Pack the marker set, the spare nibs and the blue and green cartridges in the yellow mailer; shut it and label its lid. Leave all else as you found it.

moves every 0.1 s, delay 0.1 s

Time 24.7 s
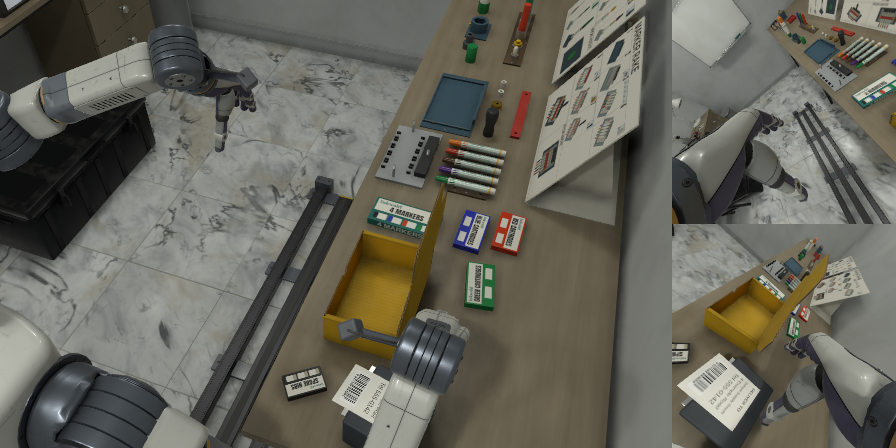C548 R531707366500600500534500594096t515488623i521606624m504606625r487607622l472604602e499727308 L455672463500600499466500406096t515512623i521394624m504394625r487393622l472396602e368654437

hold
R500499500 L500499500
R500495500e500495500 L500495500e500495500
R500489500e500489500 L500489500e500489500
R500483500e499483500 L500483500e500483500
R500478500e500478500 L500478500e500478500
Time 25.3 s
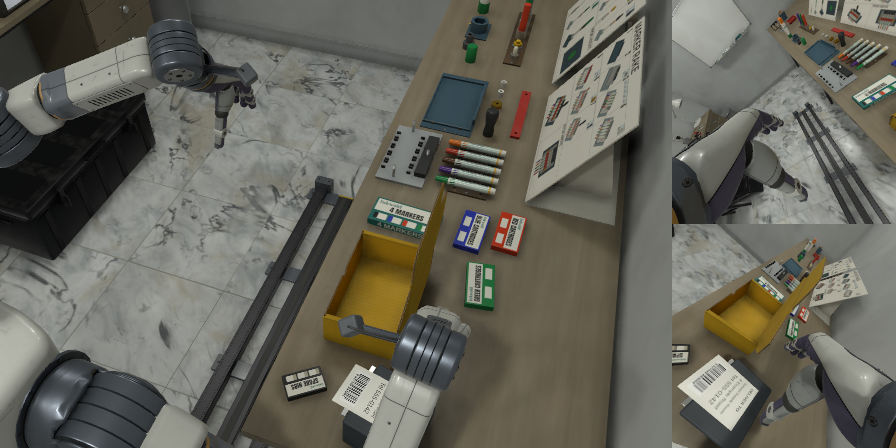C548 R531704366500600500534500594096t515488623i521606624m504606625r487607622l472604602e499723308 L455669463500600499466499406096t515512623i521394624m504394625r487393622l472396602e368650437

R500474500e501475500 L500474500e500475499
R500471500e503473501 L500471500e501473499
R500472500e503473501 L500472500e501474499
R500475500e501475500 L500474500e500475499
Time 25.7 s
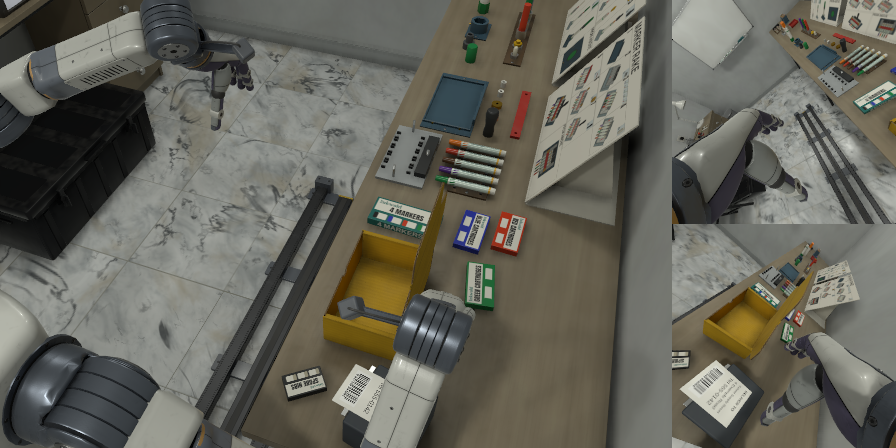C548 R531694367500600500534500594096t515488623i521606624m504606625r487607622l472604602e500716309 L455659463500600499466500406096t515512623i521394624m504394625r487393622l472396602e368643437

R500477500e500477500 L500477499e500477500
R500477500e500477500 L500477500e500477500
R500477500e500477500 L500478500e500478500
R500479500e499479499 L500479500e500479500
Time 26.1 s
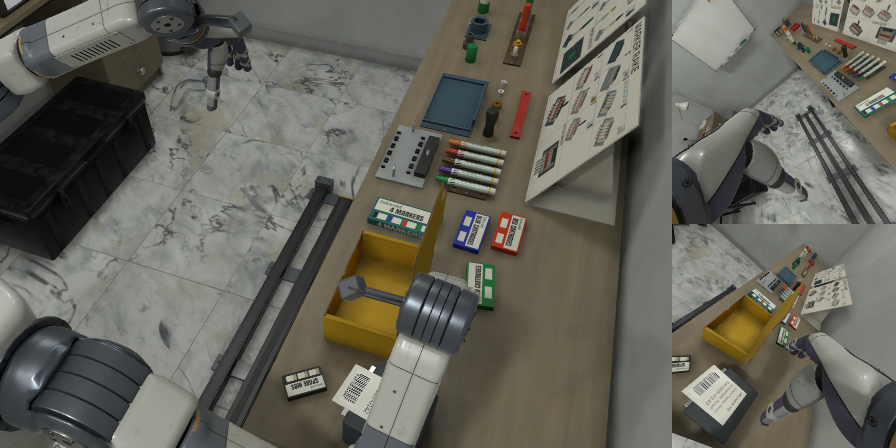C548 R531684367500600500534500594096t515488623i521606624m504606625r487607622l472604602e500704309 L455649463500600499466500406096t515512623i521394624m504394625r487393622l472396602e369631436

R500478500e500478500 L500478500e500478500
R500478500e499478500 L500478500e500478500
R500477500e499477500 L500477500e500477500
R500477500e499477500 L500477500e500476500
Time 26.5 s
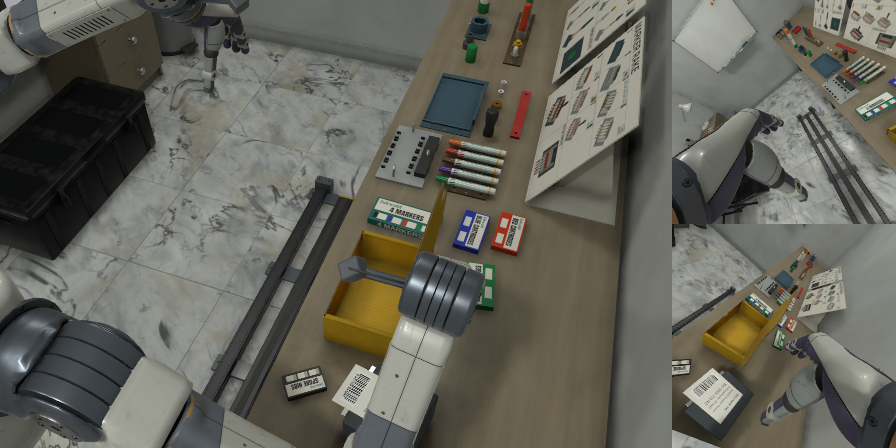C548 R531676367500600500534500594096t515488623i521606624m504606625r487607622l472604602e500697309 L455641463500600499466499406096t515512623i521394624m504394625r487393622l472396602e369625436

R500477500e500477500 L500477500e500476500
R500478500e500478500 L500477500e500477500
R500478500e500478500 L500478500e500478500
R500478500e500478500 L500478500e500478500
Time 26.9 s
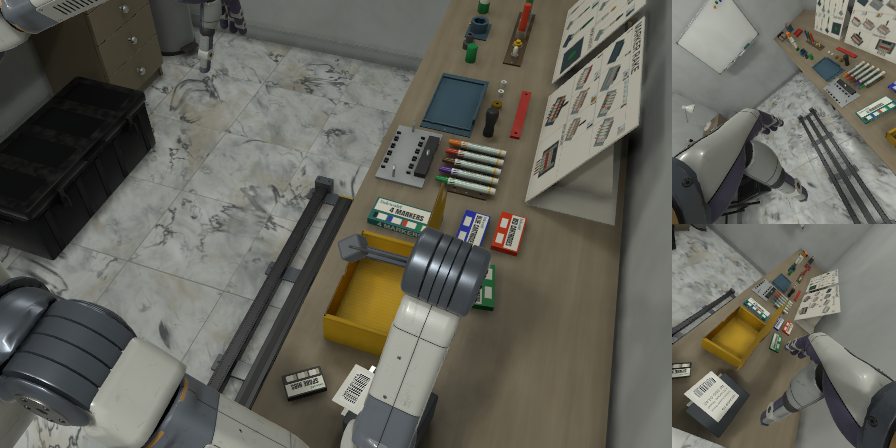C548 R531667367500600500534500594096t515488623i521606624m504606625r487607622l472604602e500688309 L455632463500600499466499406096t515512623i521394624m504394625r487393622l472396602e369615436

R500478500e500478500 L500478500e500478500
R500478500e500478500 L500478500e500478500
R500479500e499479500 L500479500e500479500
R500480500e498479499 L500480500e499479501
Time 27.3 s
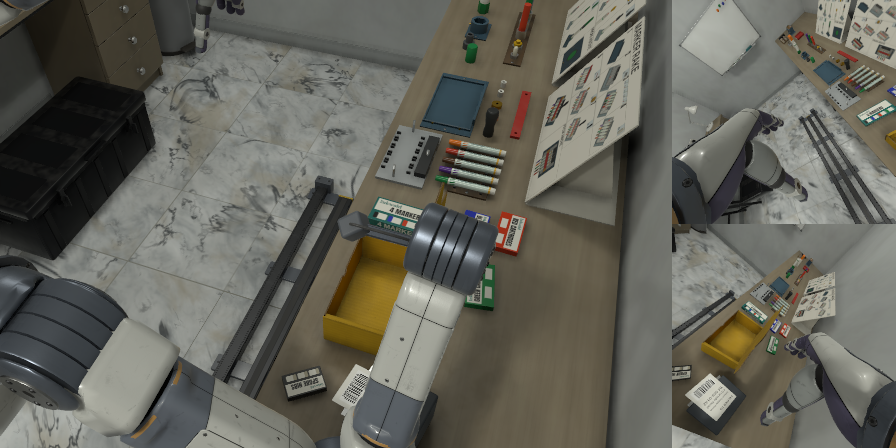C548 R531658367500600500534500594096t515488623i521606624m504606625r487607622l472604602e500680309 L455623463500600499466499406096t515512623i521394624m504394625r487393622l472396602e369607436

R500484500e496482499 L500484500e499481502
R500489500e497487499 L500489500e499486501
L500495500
R500498500
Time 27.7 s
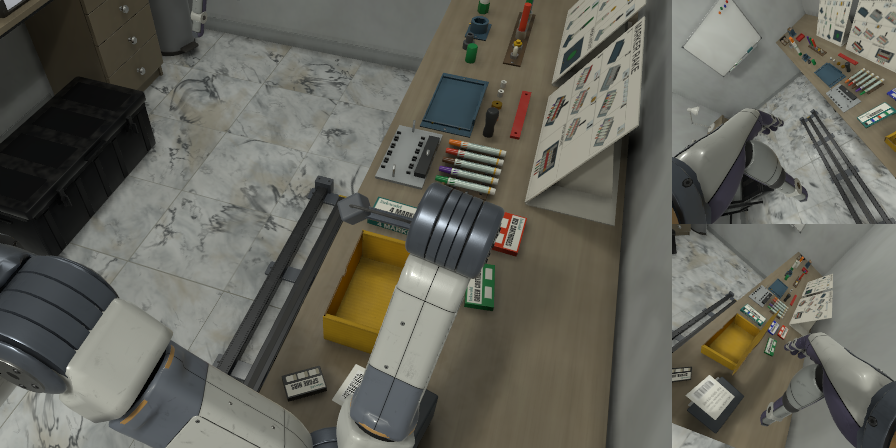C548 R531653366500600500534500594096t515488623i521606624m504606625r487607622l472604602e499672308 L455618463500600499466500406096t515512623i521394624m504394625r487393622l472396602e368599437

hold
hold
hold
hold
B502500497
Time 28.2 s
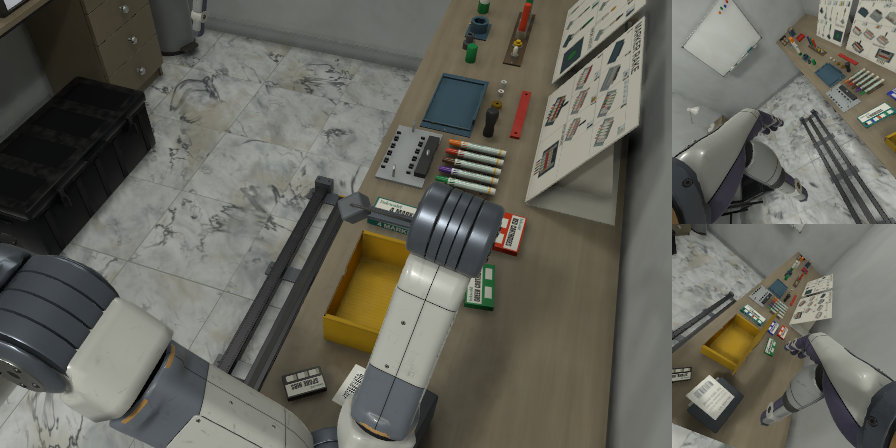C548 R531653366500600500534500594096t515488623i521606624m504606625r487607622l472604602e499672308 L455618463500600499466499406096t515512623i521394624m504394625r487393622l472396602e368599437

B505500492
B508500486
B512500479
B516500473
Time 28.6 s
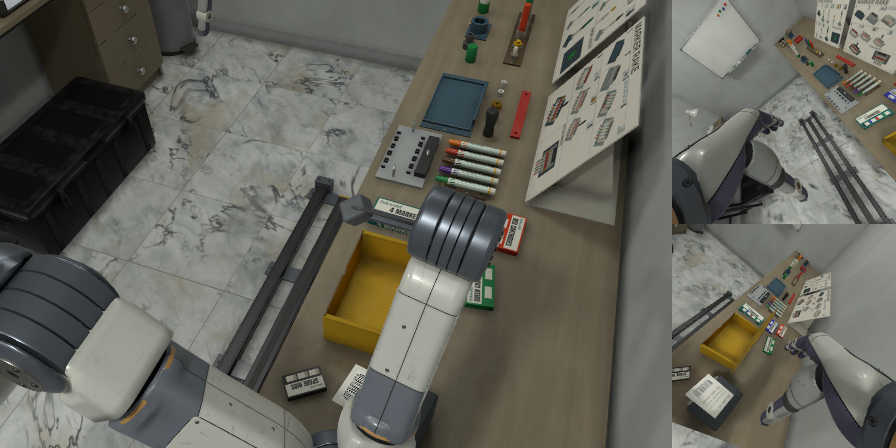C548 R533652364500600500537500593096t515488623i521606624m504606625r487607622l472604602e499672307 L459617463500600499463500407096t515512623i521394624m504394625r487393622l472396602e374599440

B520501467
B525502461
B529502455
B533503450
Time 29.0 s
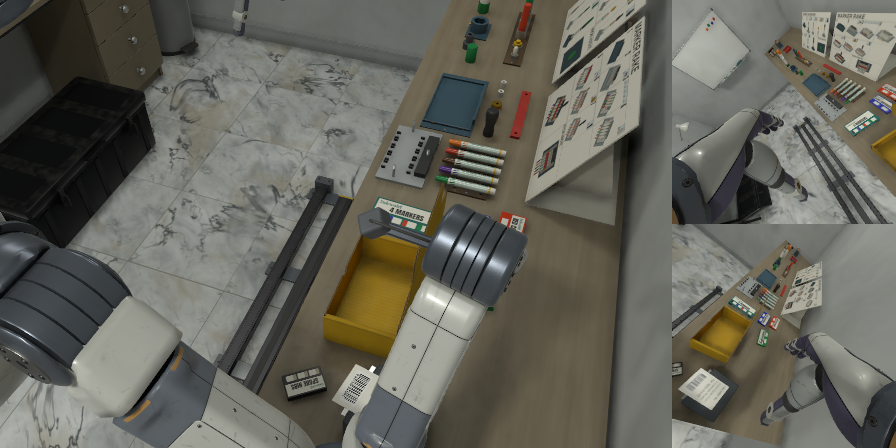C548 R539652356500600500546500589096t515488623i521606624m504606625r487607622l472604602e499672303 L476617462500600500454500411096t515512623i521394624m504394625r487393622l472396602e389599449

B537506445
B541508440
B546510436
B550514431
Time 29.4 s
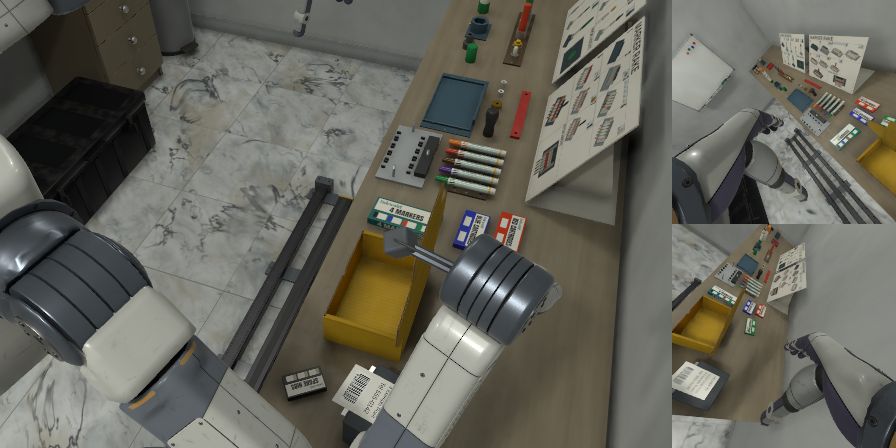C548 R545652345500600500560500580096t515488623i521606624m504606625r487607622l472604602e497672299 L501617460500600499440499420096t515512623i521394624m504394625r487393622l472396602e415599463

B553518428
B557522424
B558527422
B560532419
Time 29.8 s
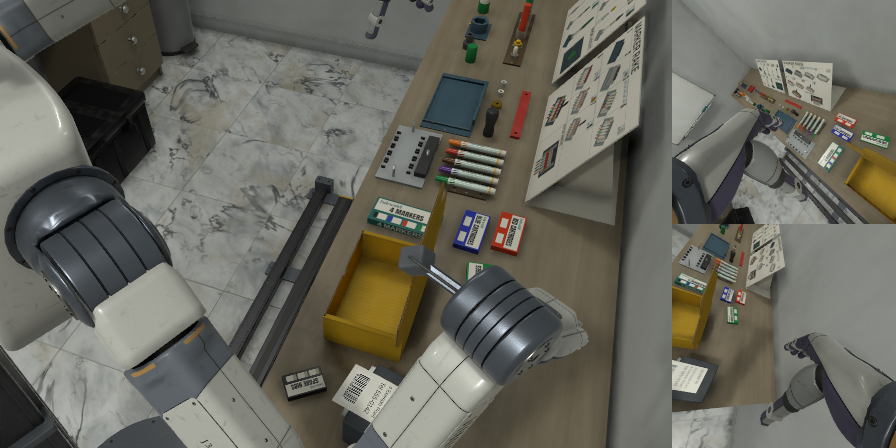C548 R548653334500600500576500565096t515488623i521606624m504606625r487607622l472604602e490672300 L530617456500600500424499435096t515512623i521394624m504394625r487393622l472396602e446599478

B560536417
B559541415
B558546414
B556550413
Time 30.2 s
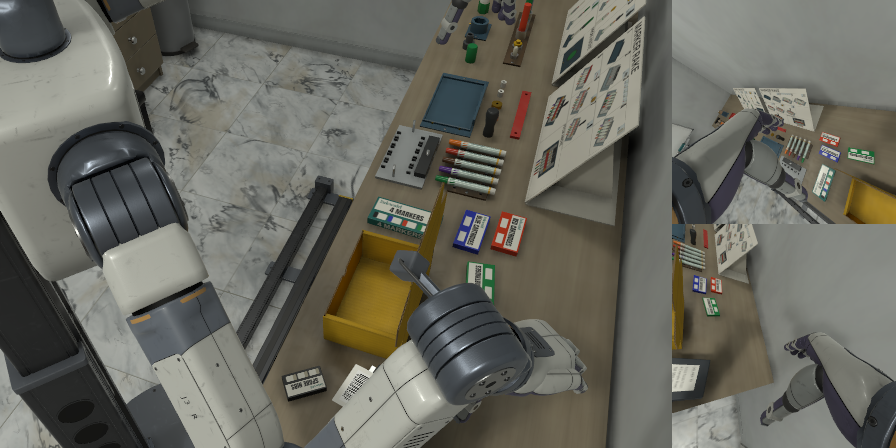C548 R543653326500600500590500544096t515488623i521606624m504606625r487607622l472604602e477672308 L556617449499600500410499456096t515512623i521394624m504394625r487393622l472396602e479599491

B553554414
B549557413
B545560414
B539560415
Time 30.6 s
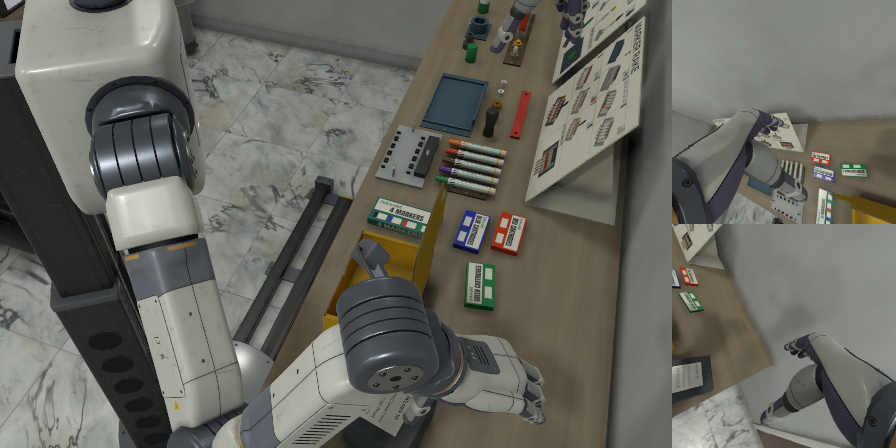C548 R529653324500600500598500519096t515488623i521606624m504606625r487607622l472604602e460672323 L573618439499600500402499481096t515512623i521394624m504394625r487393622l472396602e509599500

B534560417
B529559419
B524559422
B519556425
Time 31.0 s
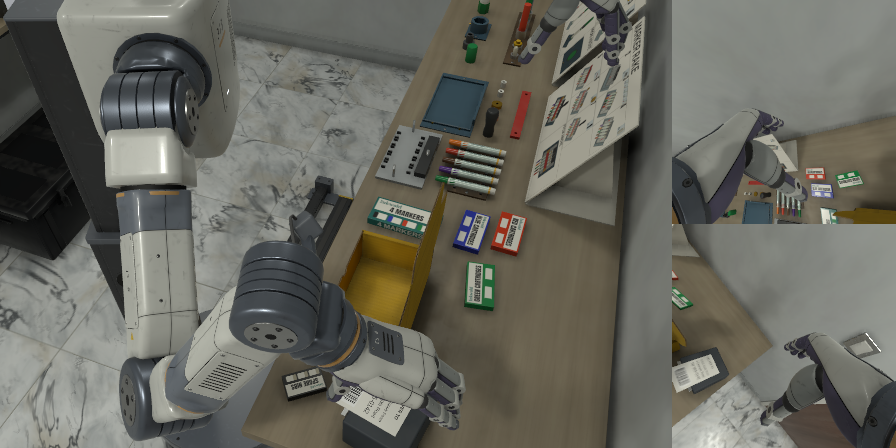C548 R508653327500600500600500495096t515488623i521606624m504606625r487607622l472604602e441672344 L579617428499600500400499505096t515512623i521394624m504394625r487393622l472396602e530599504

B515552428
B511548432
B507545437
B504541442
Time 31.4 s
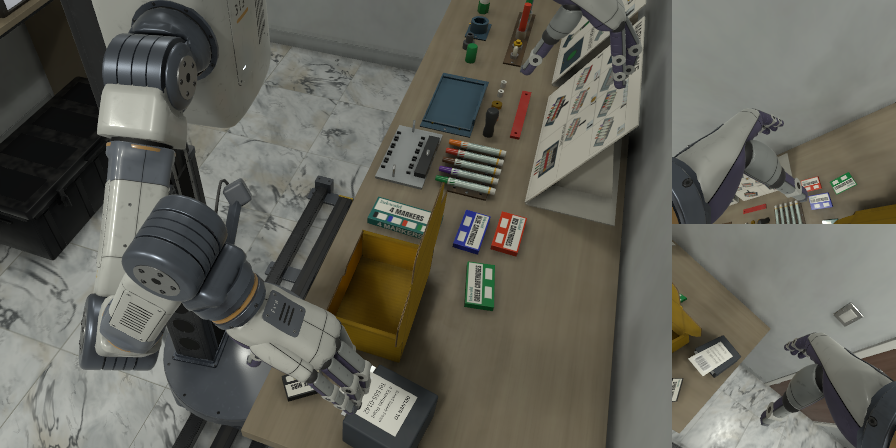C548 R485652335500600500597500474096t515488623i521606624m504606625r487607622l472604602e423672364 L576617419499600500403499526096t515512623i521394624m504394625r487393622l472396602e543599502

B502536446
B501532450
B500527456
B499523462
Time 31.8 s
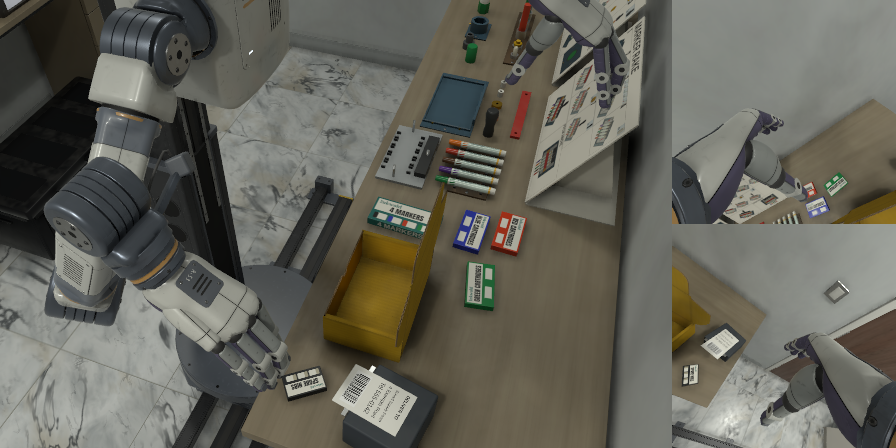C548 R466652343500600500591500459096t515488623i521606624m504606625r487607622l472604602e409672380 L568617412499600500409500541096t515512623i521394624m504394625r487393622l472396602e549599499

B498519468
B498515474
B499511481
B499507487
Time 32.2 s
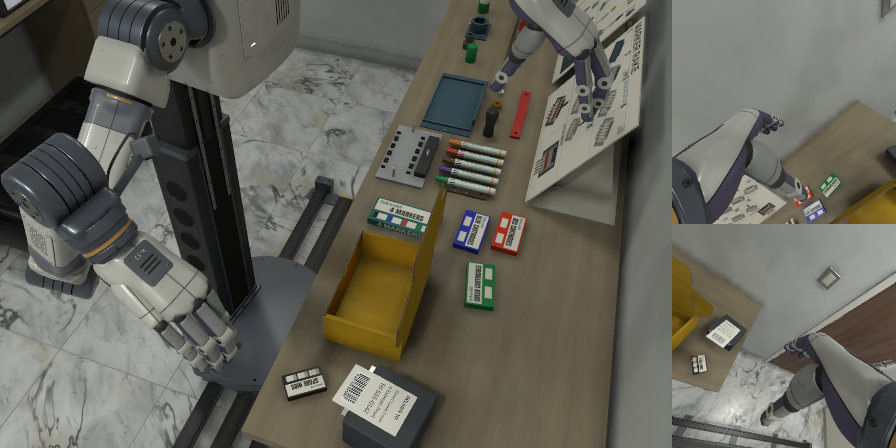C548 R454652348500600500587500451096t515488623i521606624m504606625r487607622l472604602e402672390 L562617408499600500413500549096t515512623i521394624m504394625r487393622l472396602e551599497

B499504493
hold
hold
hold
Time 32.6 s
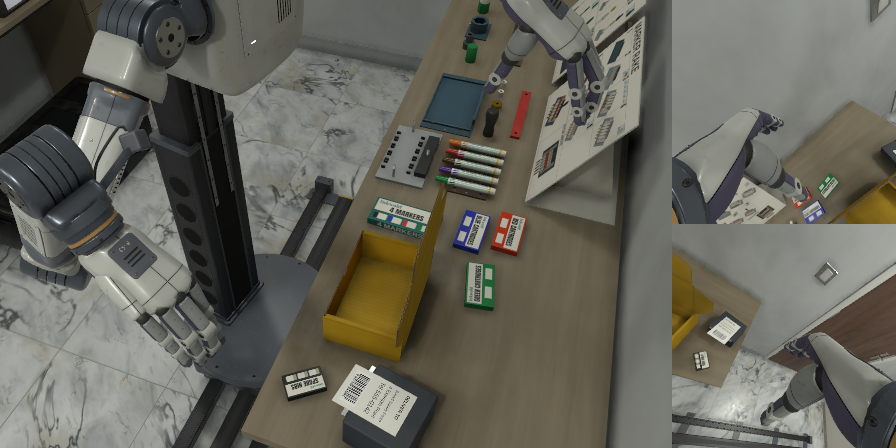C548 R452653349500600500586500449096t515488623i521606624m504606625r487607622l472604602e401672391 L561617407499600500414500550096t515512623i521394624m504394625r487393622l472396602e551599496

L500501500
L501505502500501500500
L503513504501502500500
L506524507501503500500
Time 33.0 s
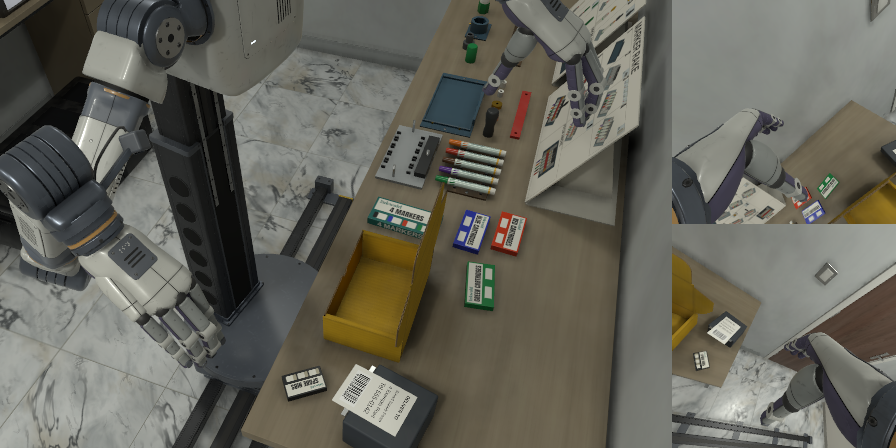C548 R452653349500600500586500449096t515488623i521606624m504606625r487607622l472604602e401672391 L562619407500600500414499551096t515512623i521394624m504394625r487393622l472396602e552601497

L507534511501505500500e516529514
L507544516502506500500e518539517
L505552521502508500500e520546524
L502557525502509500500e518550527
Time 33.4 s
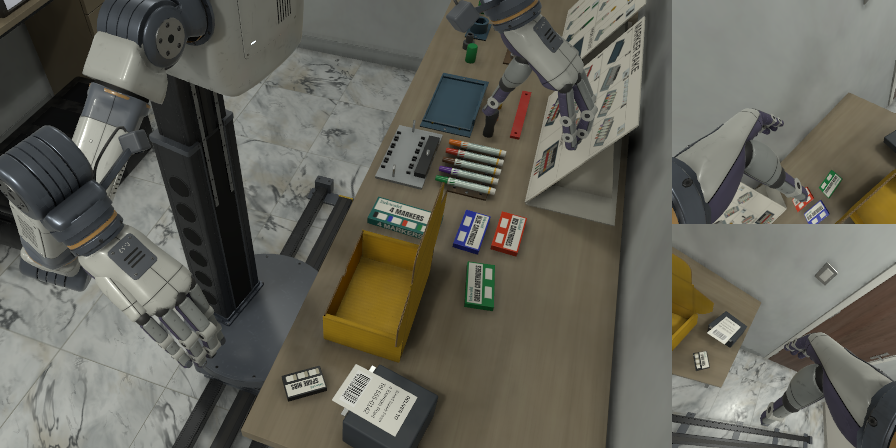C548 R452653349500600500586500449096t515488623i521606624m504606625r487607622l472604602e401672391 L564635413500600502419498558096t515512623i521394624m504394625r487393622l472396602e559614504

L498562530501510500500e517555535
L492566535501510500500e513559540
L487564540500510500500e508559544
L481562544500511500500e502559547
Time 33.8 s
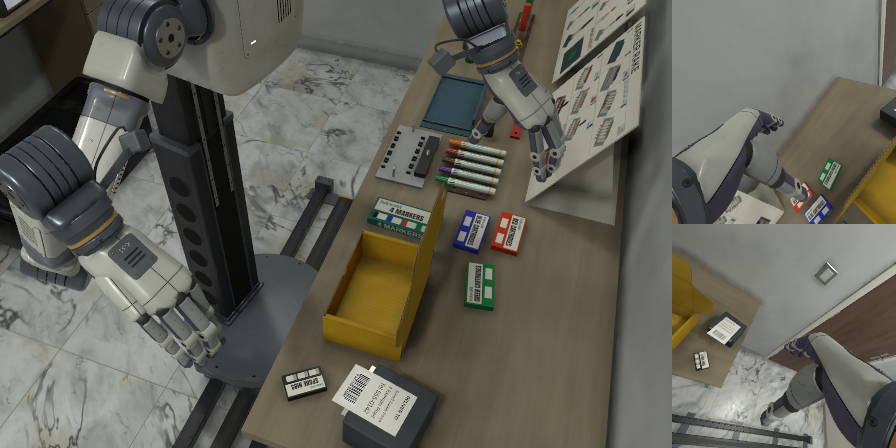C548 R452653349500600500586500449096t515488623i521606624m504606625r487607622l472604602e401672391 L562660426501600503427498568096t515512623i521394624m504394625r487393622l472396602e564636519

L475558547500511501500e497557550
L470551548500510501500e492550549
L467545547500510501500e489544549
L466537545499509500500e487537547
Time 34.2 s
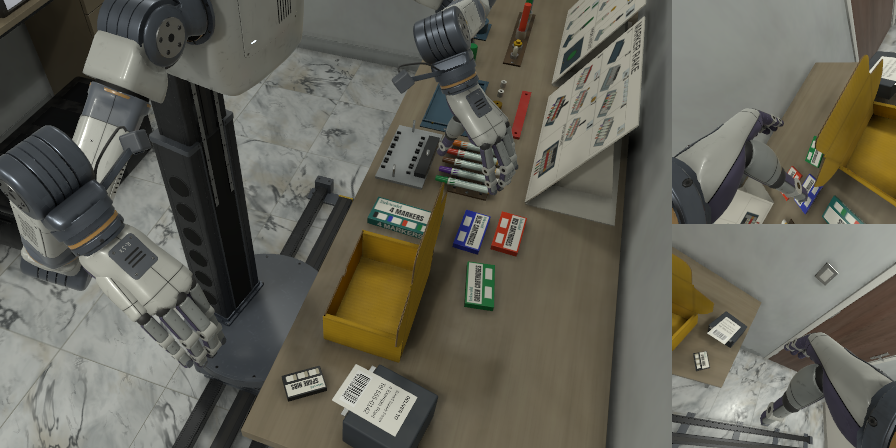C548 R452652349500600500586500449096t515488623i521606624m504606625r487607622l472604602e401672391 L551681445501600502437499578096t515512623i521394624m504394625r487393622l472396602e562656538

L468529542499508501500e486530543
L470522537499507501500e486524538
L475515530499506501500e487517531
L480510523500505501500e490512523
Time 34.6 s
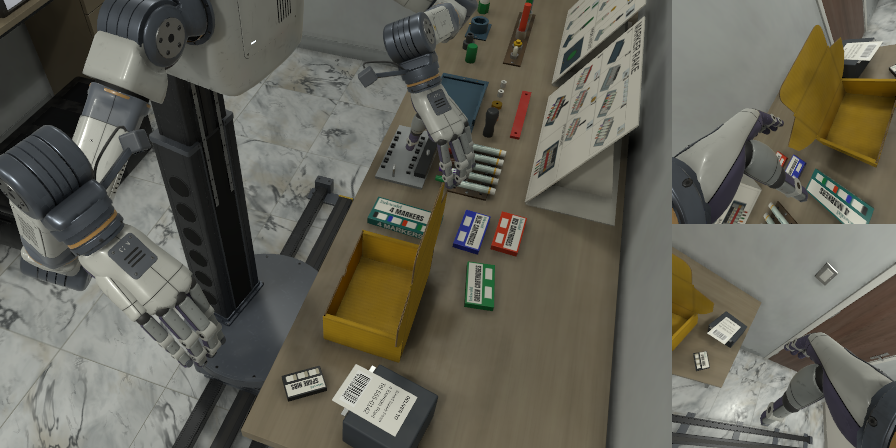C548 R452652349500600500586500449096t515488623i521606624m504606625r487607622l472604602e401672391 L539690459500600500445500584096t515512623i521394624m504394625r487393622l472396602e557667554

L486506515500503501500
L493503507
L497501502
hold
